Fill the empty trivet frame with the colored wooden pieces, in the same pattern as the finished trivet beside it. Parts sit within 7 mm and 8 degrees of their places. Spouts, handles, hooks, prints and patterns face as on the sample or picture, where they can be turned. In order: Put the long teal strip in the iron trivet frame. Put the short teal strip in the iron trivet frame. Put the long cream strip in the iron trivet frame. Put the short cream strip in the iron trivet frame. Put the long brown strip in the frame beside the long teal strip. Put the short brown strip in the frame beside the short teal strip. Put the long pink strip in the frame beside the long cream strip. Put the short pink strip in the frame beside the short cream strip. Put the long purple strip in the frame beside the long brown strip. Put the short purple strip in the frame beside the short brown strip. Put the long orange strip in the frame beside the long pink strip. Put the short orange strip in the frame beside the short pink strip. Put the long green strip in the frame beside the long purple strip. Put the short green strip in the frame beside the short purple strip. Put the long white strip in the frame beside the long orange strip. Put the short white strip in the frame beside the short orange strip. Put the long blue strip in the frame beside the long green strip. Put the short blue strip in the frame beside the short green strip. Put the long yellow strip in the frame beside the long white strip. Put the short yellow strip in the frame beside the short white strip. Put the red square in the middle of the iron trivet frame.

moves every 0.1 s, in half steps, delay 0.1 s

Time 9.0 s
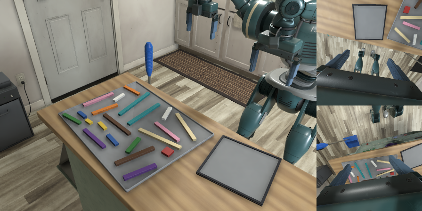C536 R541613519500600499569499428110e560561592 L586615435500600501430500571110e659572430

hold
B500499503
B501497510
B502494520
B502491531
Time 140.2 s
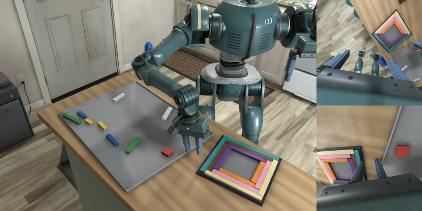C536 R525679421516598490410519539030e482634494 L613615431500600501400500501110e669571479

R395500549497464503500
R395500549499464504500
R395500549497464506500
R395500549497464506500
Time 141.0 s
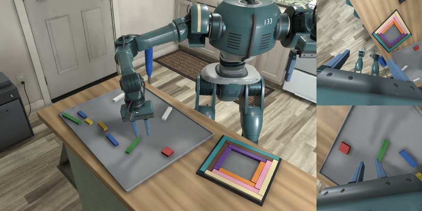C536 R480679443514599495402514487030e465626520 L613615431500600500400500501110e669571479

R394500548499464507500
R394500548499464507500
R394500548500464506500
R394500548500464506500
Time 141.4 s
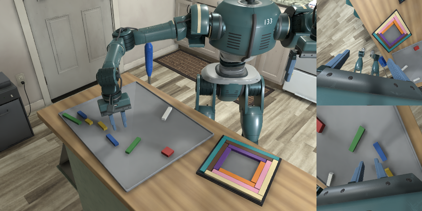C536 R457679453511599498408509462030e462622529 L613615431500600500400500501110e669571479

R395500549499464507500
R395500549499464507500
R394500548499464507500
R392500546500464508500
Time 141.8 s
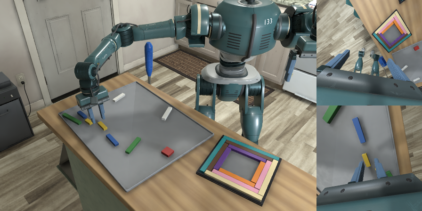C536 R434679464507600499421505439030e461619533 L613615431500600500400500501110e669571479

R395504546500464508500
R403512543500466508500
R415522537500470508500
R436520527500478506500
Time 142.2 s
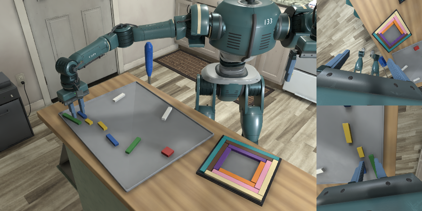C536 R414681474502600500438501422030e461621531 L613615431500600500400500501110e669571479

R459514516502486504500
R482506507
R493502502500498503500
hold
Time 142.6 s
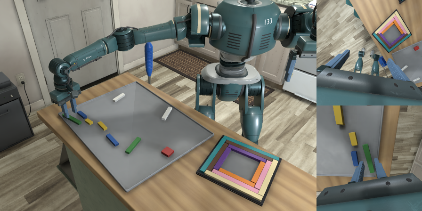C536 R408683476500600501443500418030e462622528 L613615431500600500400500501110e669571479

hold
hold
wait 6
R499512501
R500524503
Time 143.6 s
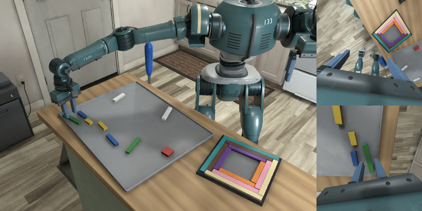C536 R408683476499600500443500418030e462622528 L613615431500600500400500501110e669571479

R500528503500500497500
R499522501
R500514500500500500500
hold
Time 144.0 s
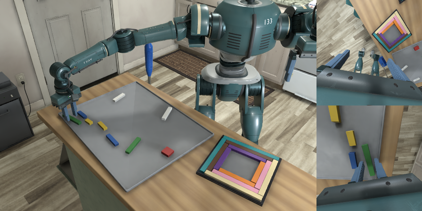C536 R408689477501600500443501418030e463624527 L613615431500600500400500501110e669571479

hold
R500498500500500500480
hold
hold
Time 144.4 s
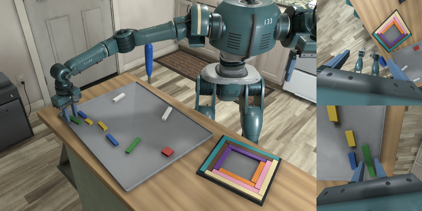C536 R408689477500600501443501418022e462624527 L613615431500600500400500501110e669571479

hold
hold
hold
R500484500500500500494
R504470498
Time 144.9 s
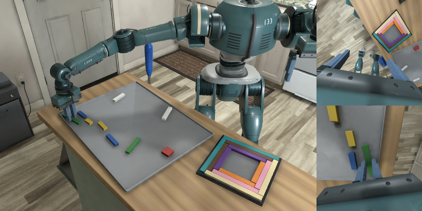C536 R408688477500600501443501418016e462623528 L613615431500600500400500501110e669571479

R522464494
R548466488501502499500
R575472480503504497500
R594480477504504496500
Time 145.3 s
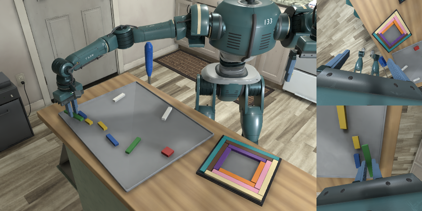C536 R415681475500600501442501419016e461619534 L613615431500600500400500501110e669571479

R604488475504504496500
R604496472504504496500
R604500472503504494500
R604502472503504494500
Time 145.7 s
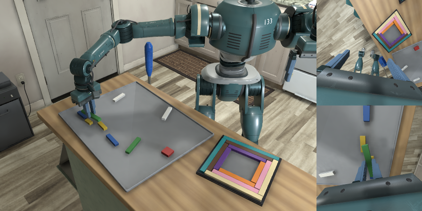C536 R436679469503600504440505420016e460617537 L613615431500600501400500501110e669571479

R603500474504504496500
R601500472504504496500
R601500472504504496500
R601500472504504496500e506516467
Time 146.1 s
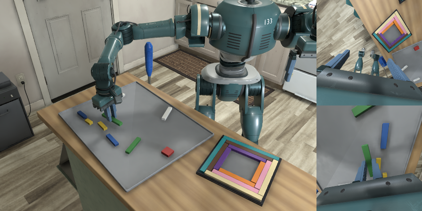C536 R458679463506600506437509423016e461620533 L613615431500600500400500501110e669571479

R603500471504504496500e509518462
R601500472504504496500e512520456
R601500472504502496500
R601500472504502496500
